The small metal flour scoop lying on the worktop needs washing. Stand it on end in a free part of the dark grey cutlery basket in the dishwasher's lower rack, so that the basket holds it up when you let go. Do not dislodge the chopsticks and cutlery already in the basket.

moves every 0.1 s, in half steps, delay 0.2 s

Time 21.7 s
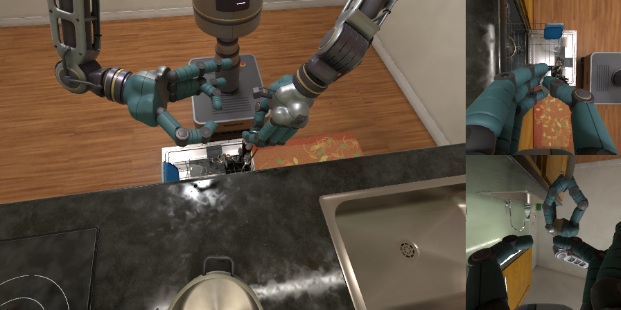C563 R488623342596523481518505598044t500462708i537664706m500535710r463664707e436513419 L519660353458590495486499599000t500513731i537499731m500484736r463501730e602530446

hold
Lt500484493
hold
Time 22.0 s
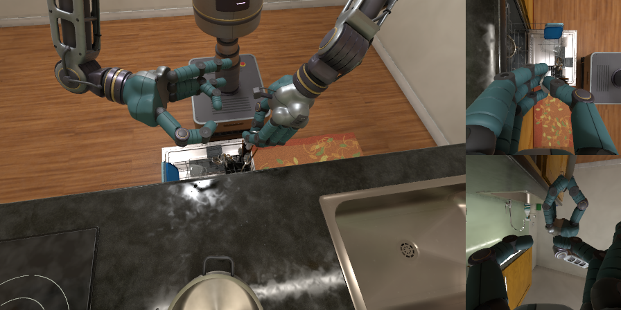C563 R488623342596523481518505598044t500462708i537664706m500535710r463664707e436513419 L519660353458590495486499599000t500513731i537499731m500484736r463501730e602530446

hold
L500496502
L500500502e498522498
R502494502 L500504502
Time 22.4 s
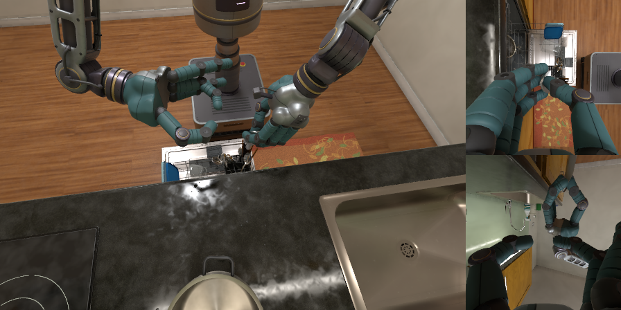C563 R488623342596523481518505598044t500462708i537664706m500535710r463664707e436513419 L519660353458590495486499599000t500513731i537499731m500485736r463501730e602530446

Re504512500 L502510502e496528498
Re502512502 L502514502e496528496
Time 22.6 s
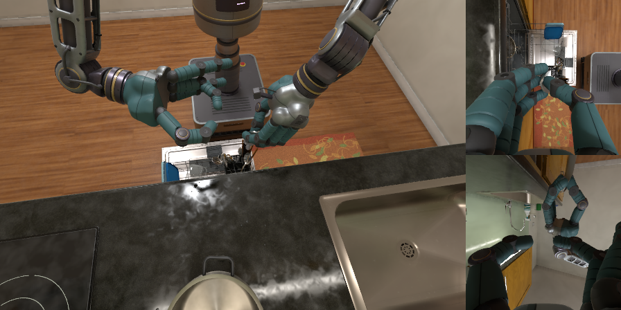C563 R488623342596523481518505598044t500462708i537664706m500535710r463664707e436513419 L519661353458590495486499599000t500513731i537499731m500485736r463501730e602531446

Re502516502 L502520504m500525489r500504498e496534496
Re500516502 L500522504e496536496
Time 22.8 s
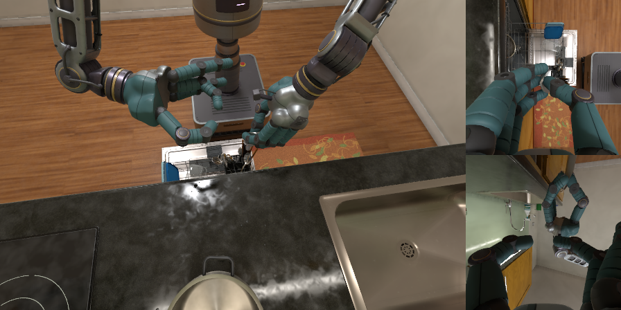C563 R488623342596523481518505598044t500462708i537664706m500535710r463664707e436513420 L519662352458590494486499599000t500513731i537499731m500485736r463501730e602532446

R500494504e502516504 L500524502e494540496
Re502518504 L500530502e494544496
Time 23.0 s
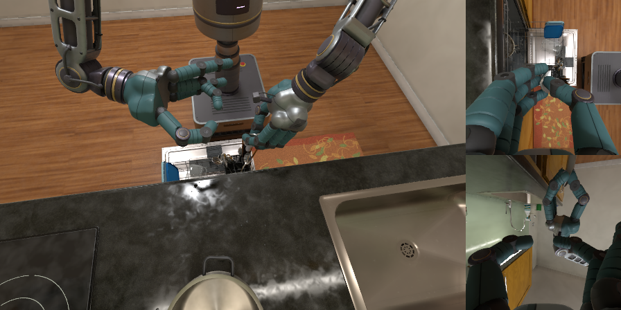C563 R488623342595523481518505598044t500462708i537664706m500535710r463664707e436513420 L519665353458590495486499599000t500513731i537499731m500485736r463501730e602535446

Re502520506 L500534502e494548496
Re502520506 L500534500e496548496
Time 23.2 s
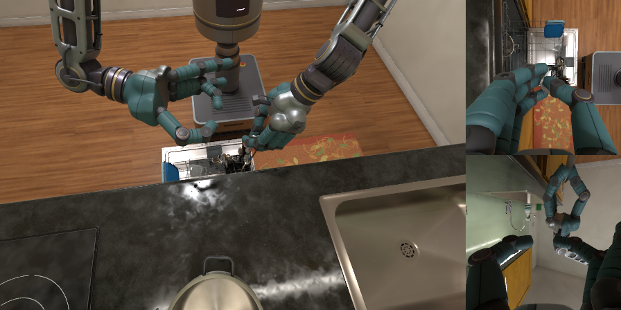C563 R488623342595523481518505598044t500462708i537664706m500535710r463664707e437513421 L519668353458590495486499599000t500513731i537499731m500485736r463501730e602538446

Re502522506 L500540504e496554496
Re500522506 L500540502e496554496
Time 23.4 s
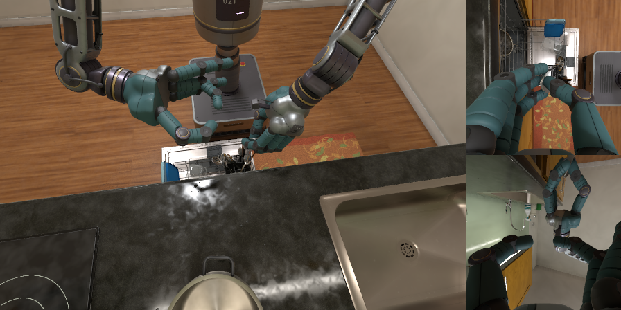C563 R488623342595523481518505598044t500462708i537664706m500535710r463664707e437514422 L519672352458590495486499599000t500513731i537499731m500485736r463501730e602541446

Re500522506 L500542502e494554496
Re500524506 L500544502e494554496
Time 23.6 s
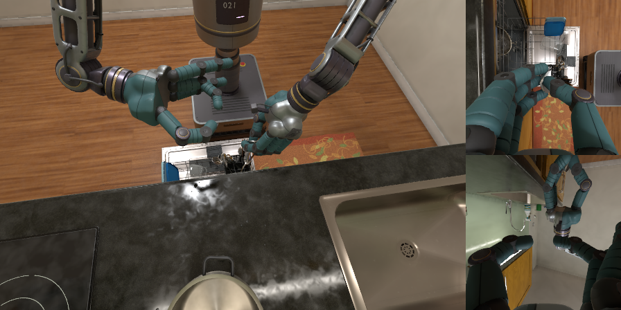C563 R488623342595523481518505598044t500462708i537664706m500535710r463664707e437515423 L519677353458590495486499599000t500513731i537499731m500485736r463501730e602546446

Re500524506 L500544502e494554496
Re500524508 L502540502e496552496
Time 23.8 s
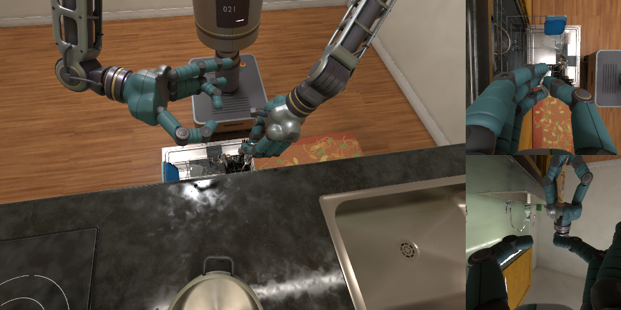C563 R488623342595523481518505598044t500462708i537664706m500535710r463664707e437516424 L519681353458590495486499599000t500513731i537499731m500485736r463501730e602551446

Re500526508 L500540502e496552498
Re500526508 L500542504e496554498
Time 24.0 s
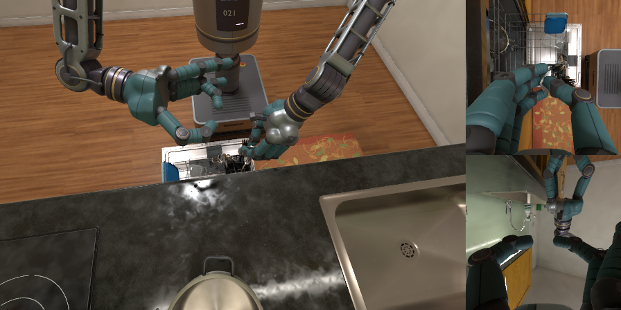C563 R488623342595523481518505598044t500462708i537664706m500535710r463664707e437517425 L519686352458590495486499599000t500513731i537499731m500485736r463501730e602555446

Re502526508 L500540504t500485494e496554496
Re500526508 L500538502e496552498
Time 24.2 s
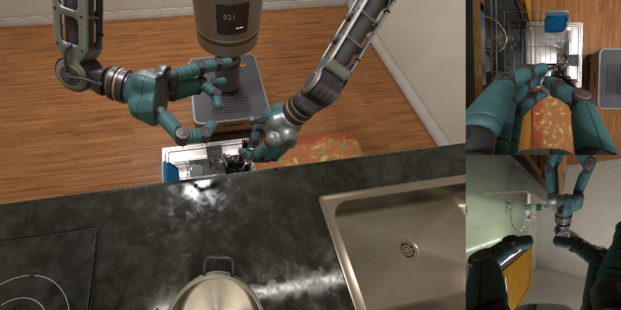C563 R488623342595523481518505598044t500462708i537664706m500535710r463664707e437518426 L519691353458590495486499599000t500513731i537499731m500485736r463501730e602560446

Re500528508 L500536502e496550498
Re500528508 L500536502e496550498
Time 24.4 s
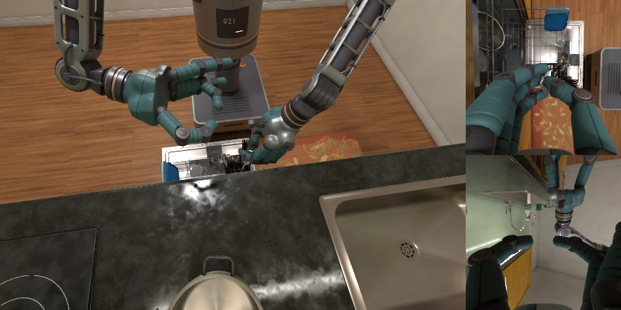C563 R488623342595523481518505598044t500462708i537664706m500535710r463664707e438519428 L519695353458590495486499599000t500513731i537499731m500485736r463501730e602564446

Re500528508 L502532502e496548498
Re500528508 L502530502e496546498
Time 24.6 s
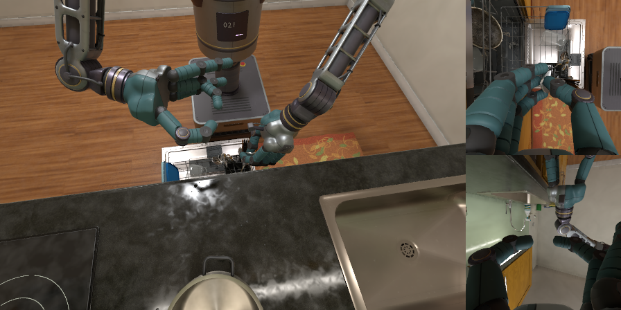C563 R488623342595523481518505598044t500462708i537664706m500535710r463664707e438520429 L519699353458590495486499599000t500513731i537499731m500485736r463502729e602569446

Re500526506 L500526502e496542498
R500498504e500524502 L500522502e496536496
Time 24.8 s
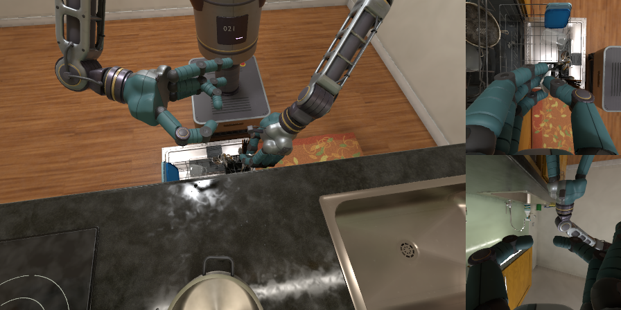C563 R488623342595523481518505598044t500462708i537664706m500535710r463664707e438522431 L519703353458590495486499599000t500513731i537499731m500485736r463502729e602573446

Re500520500 L500516500e496530496
L502512500e494526496
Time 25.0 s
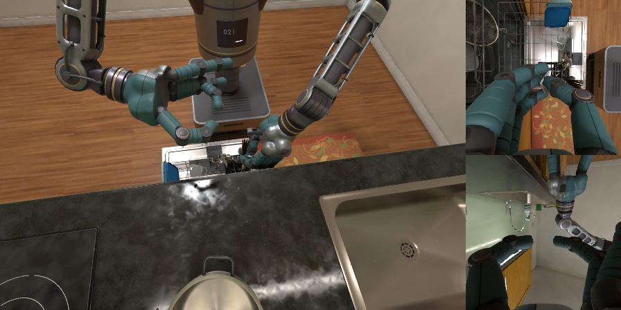C563 R488623342595523481518505598044t500462708i537664706m500535710r463664707e438523432 L519706353458590495486499599000t500513731i537499731m500485736r463502729e602576446

L500508502e494520496
L500504502m500526488r500504497e494514496
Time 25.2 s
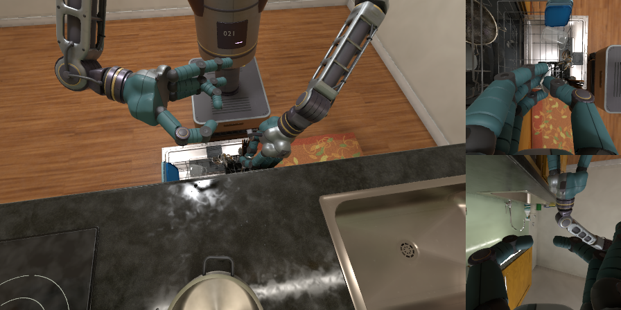C563 R488622342596523481518505598044t500462708i537664706m500535710r463664707e438524433 L519708353458590495486499599000t500513731i537499731m500485736r463502729e602578446

Le494510496
hold
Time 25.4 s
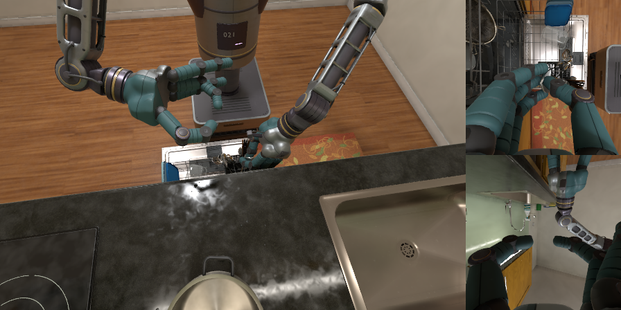C563 R488623342596523481518505598044t500462708i537664706m500535710r463664707e438525434 L519709353458590495486499599000t500513731i537499731m500485736r463502729e602580446

R500500502
hold
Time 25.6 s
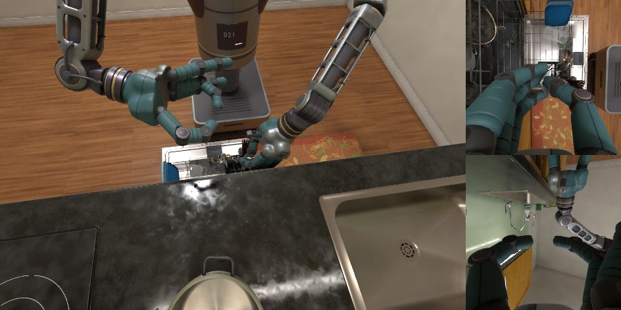C563 R488623342596523481518505598044t500462708i537664706m500535710r463664707e438525434 L519709353458590494486499599000t500513731i537499731m500485736r463502729e602580446

hold
L500502498498500500500
L500512496496500500500
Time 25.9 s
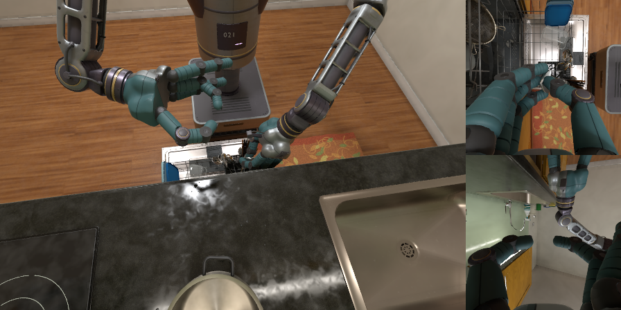C563 R488623342596523481518505598044t500462708i537664706m500535710r463664707e438525434 L519709353458590495486499599000t500513731i537499731m500485736r463502728e602580446

L500528490494498500500
L499540484492498500500
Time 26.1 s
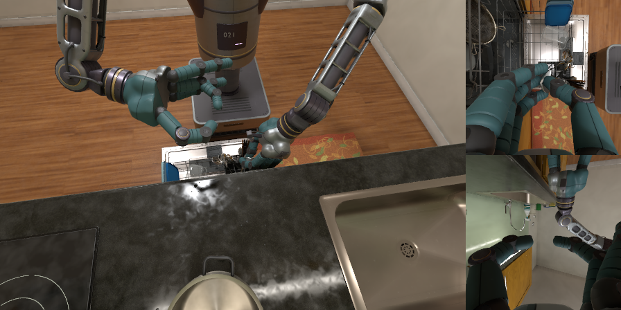C563 R488623342596523481518505598044t500462708i537664706m500535710r463664707e438525434 L519710352458590494486500599000t500513731i537499731m500485736r463502728e602580446

L497550480490498500500
L495554480488498501500
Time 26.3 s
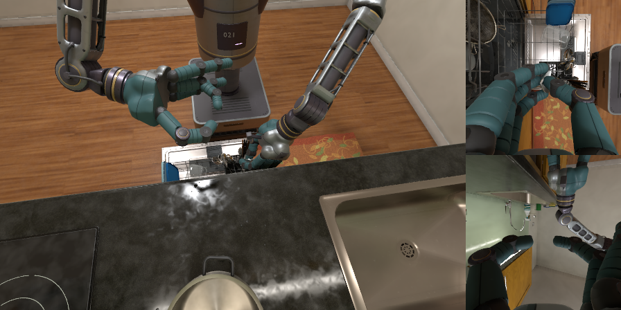C563 R488623342596523481518505598044t500462708i537664706m500535710r463664707e438525434 L519712351458590493486501599000t500513731i537499731m500485736r463502728e602581446

L495556484488498501500r500503499e492552496
L498556490e492552500
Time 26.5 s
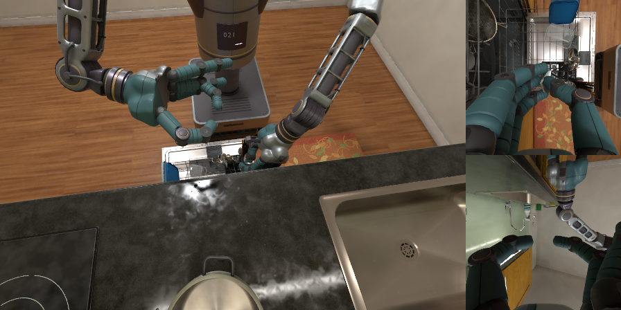C563 R488623342596523481518505598044t500462708i537664706m500535710r463664707e438525434 L519717349458590490485504599000t500513731i537499731m500485736r463502728e601585445

L498558496494498500500e488556497
L498560500e486552499
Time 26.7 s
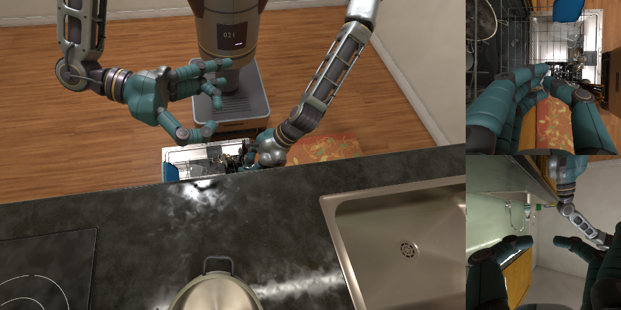C563 R488623342596523481518505598044t500462708i537664706m500535710r463664707e438525434 L518724347458590487485507599000t500513731i537499731m500485736r463502728e600590445

L498562506e484554497
L498558506e484552499
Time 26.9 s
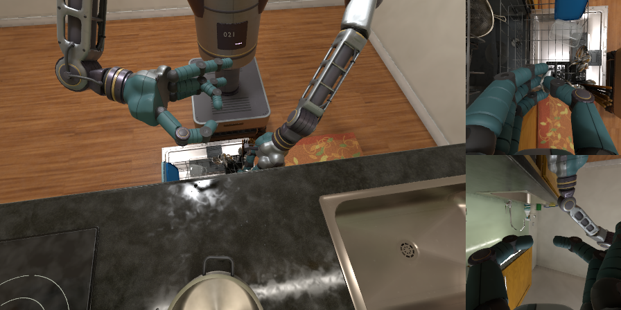C563 R488623342596523481518505598044t500462708i537664706m500535710r463664707e438525434 L518729346457589486485509598000t500513731i537499731m500485736r463502729e599595445

L498558506
L498558506
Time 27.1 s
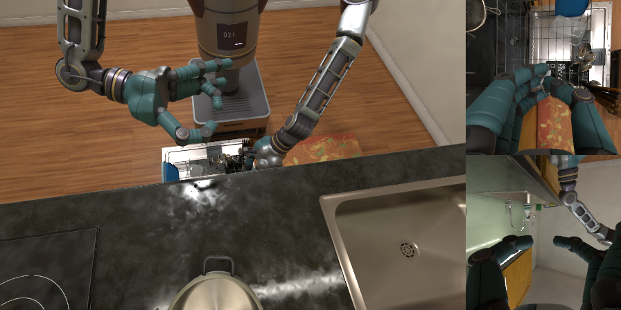C563 R488623342596523481518505598044t500462708i537664706m500535710r463664707e438525434 L517736346457589485485509598000t500513731i537499731m500485736r463502729e598600444

L498550506
L500542504t500485494m500527487r500502499
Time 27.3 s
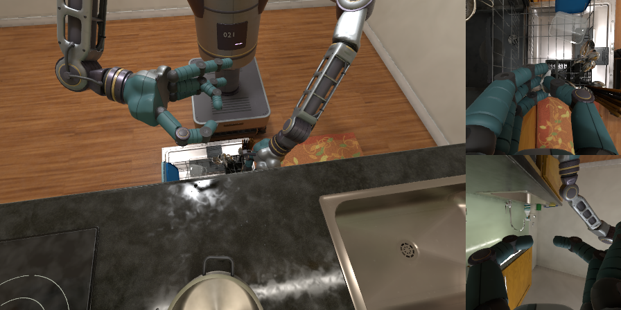C563 R488623342596523481518505598044t500462708i537664706m500535710r463664707e438525434 L517742347457589485484509598000t500513731i537499731m500485736r463502729e596604444

L498534504
L498530504
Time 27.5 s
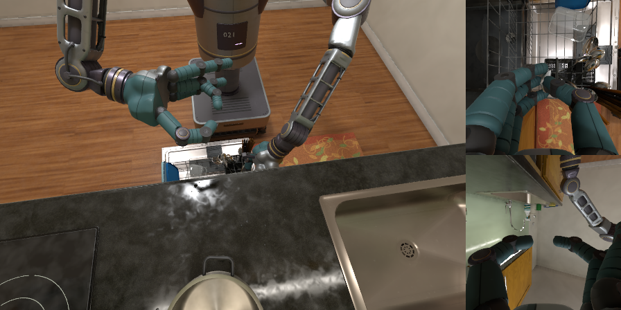C563 R488623342596523481518505598044t500462708i537664706m500535710r463664707e438525434 L517748347457589485485509598000t500513731i537499731m500485736r463502729e595609445

L498524504
L502516502
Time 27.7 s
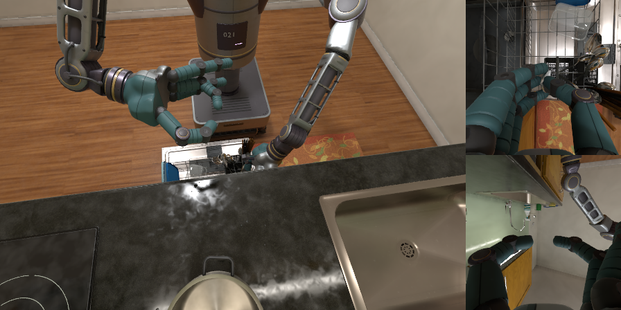C563 R488623342596523481518505598044t500462708i537664706m500535710r463664707e438525434 L517752347457589485484509598000t500513731i537499731m500485736r463502729e593612445

L500508504
hold
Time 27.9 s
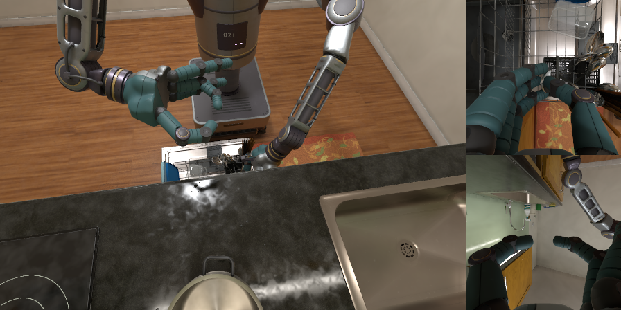C563 R488623342596523481518505598044t500462708i537664706m500535710r463664707e438525434 L517756347457589485484510598000t500513731i537499731m500485736r463502729e592614445

hold
hold
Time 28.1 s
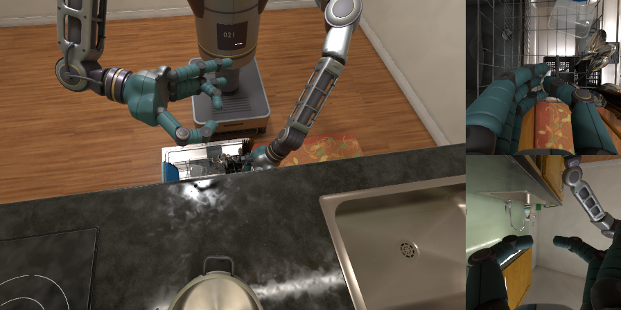C563 R488623342596523481518505598044t500462708i537664706m500535710r463664707e438525434 L517757347457589485484510598000t500513731i537499731m500485736r463502729e592615445

hold
L498498504
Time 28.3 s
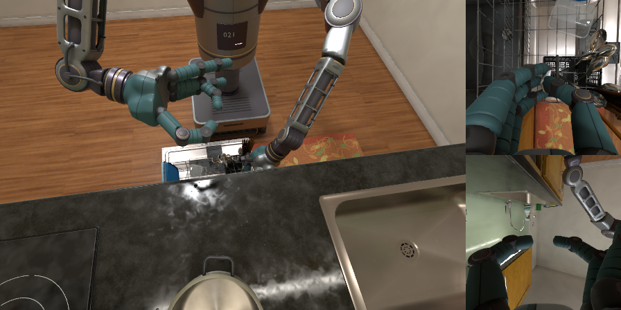C563 R488623342596523481518505598044t500462708i537664706m500535710r463664707e438525434 L517757347457589484484510598000t500513731i537499731m500485736r463502729e592615445

L498500508
L498502508
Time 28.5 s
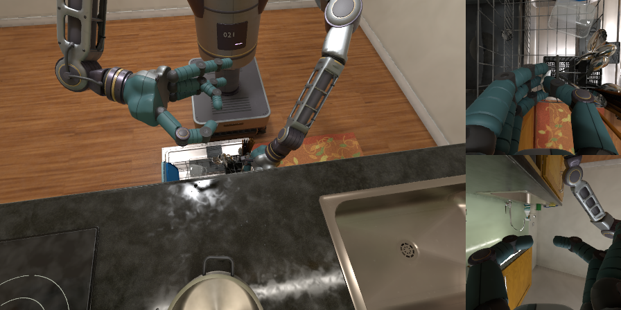C563 R488623342596523481518505598044t500462708i537664706m500535710r463664707e438525434 L517757347458589484484510598000t500513731i537499731m500485736r463502729e592615445

L500504506
hold
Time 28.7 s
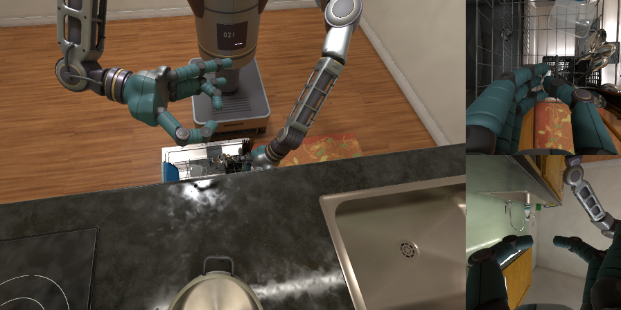C563 R488623342596523481518505598044t500462708i537664706m500535710r463664707e438525434 L516758348458589484484510598000t500513731i537499731m500485736r463502729e592615445

hold
hold
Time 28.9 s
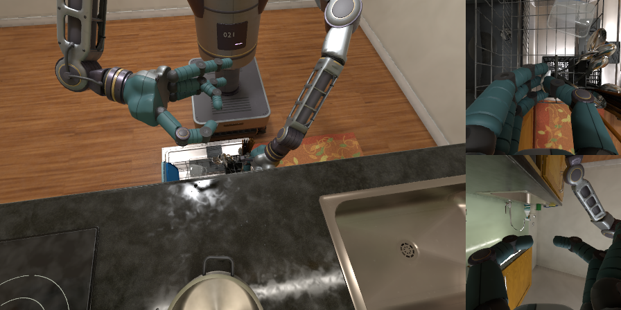C563 R488623342596523481518505598044t500462708i537664706m500535710r463664707e438525434 L516759349458589484484510598000t500513731i537499731m500485736r463502729e592615445

hold
hold
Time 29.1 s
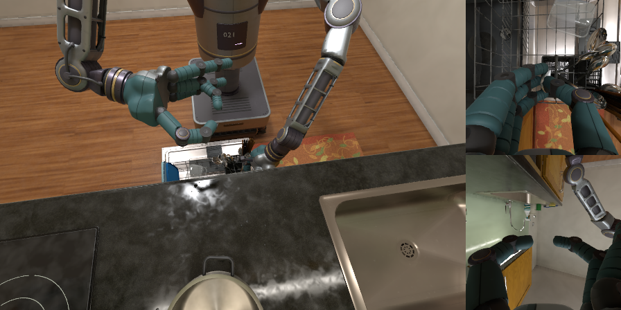C563 R488623342596523481518505598044t500462708i537664706m500535710r463664707e438525434 L516759349458589484484510598000t500513731i537499731m500485736r463502729e592616445

hold
L502496496t500489495m500520491r500501499
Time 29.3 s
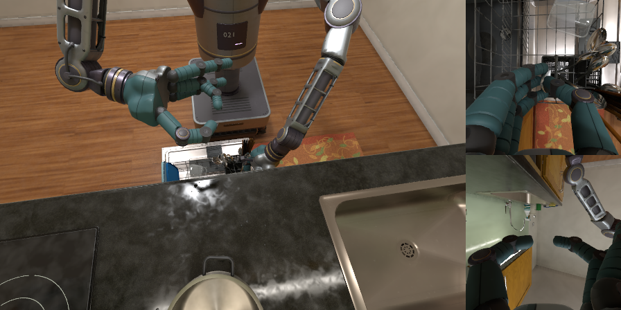C563 R488623342596523481518505598044t500462708i537664706m500535710r463664707e438525434 L516759349458589484484510598000t500513731i537499731m500485736r463502729e592616445

L502496492t500496499i500501500m500507497r500501500
L502496492t500501500i500499500m500499500r500499500
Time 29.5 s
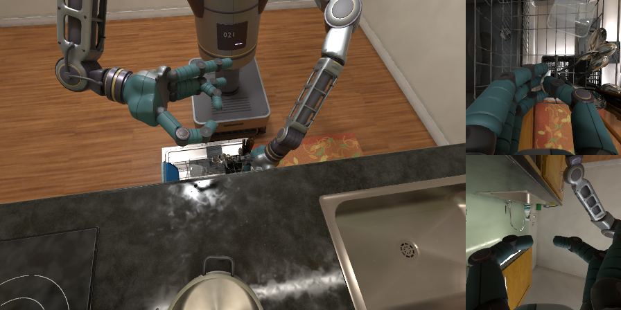C563 R488623342596523481518505598044t500462708i537664706m500535710r463664707e438525434 L516759349458589484484510598000t500513731i537499731m500485736r463502729e592616445

L502494494t500501500i500498500m500499500r500498500
L502488498t500502500i500498500m500499500r500498500
